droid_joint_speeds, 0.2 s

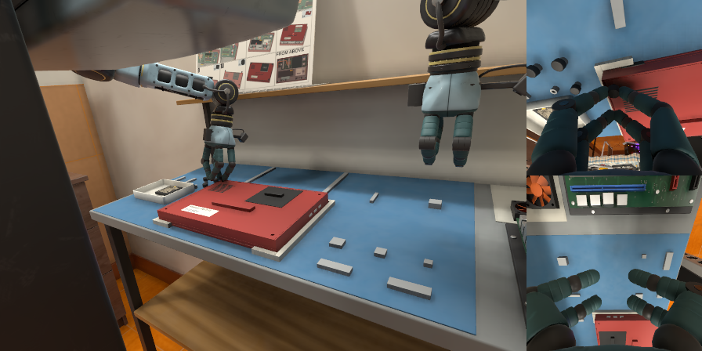R joints 85 64 -109 125 -105 72 63, 370 -226 929, 0 0 -100, -100 0 0, 30, tips 19 -23 109, 19 23 109, -19 23 109, -19 -23 109. L joints 61 54 -87 91 -100 85 -66, 405 300 856, -29 7 -96, -22 -97 0, 10, tips 19 12 130, 19 -14 130, -19 -5 130, -19 6 130. Torso joints 781. Base. Camera -114 -250 1073, 76 57 -30, 57 -81 -11

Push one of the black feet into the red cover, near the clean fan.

[0.00, 0.00, 0.00, 0.00, 0.00, 0.00, 0.00, 0.73, 0.000, 0.000, 0.000, 0.000, 0.000, 0.000, 0.000, 0.000, 0.000, 0.000, 0.000, 0.000, 0.00, 0.00, 0.00, 0.00, 0.00, 0.00, 0.00, 1.00, 0.000, 0.012, 0.007, 0.000, -0.015, 0.012, 0.000, -0.017, 0.013, 0.000, 0.018, 0.012, 0.000, 0.000, 0.000, 0.00]
